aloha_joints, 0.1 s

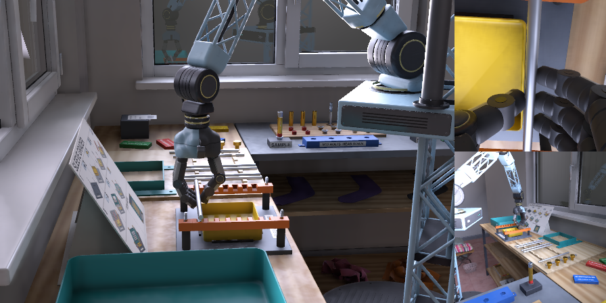R joints -44 45 14 104 -18 34 41, 441 539 102, 0 0 -100, 88 48 0, 6, tips 0 -16 175, 30 13 178, 0 13 178, -30 14 178. Torso joints 513. Base. Camera -197 1828 627, 38 -88 -28, -92 -40 0
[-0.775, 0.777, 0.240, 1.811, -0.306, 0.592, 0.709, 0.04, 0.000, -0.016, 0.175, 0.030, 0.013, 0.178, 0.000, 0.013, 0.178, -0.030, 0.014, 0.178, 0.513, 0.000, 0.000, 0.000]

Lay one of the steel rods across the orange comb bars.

[-0.775, 0.782, 0.238, 1.810, -0.306, 0.587, 0.709, 0.00, 0.000, 0.001, 0.168, 0.030, 0.003, 0.174, 0.000, 0.004, 0.174, -0.030, 0.004, 0.174, 0.513, 0.000, 0.000, 0.000]
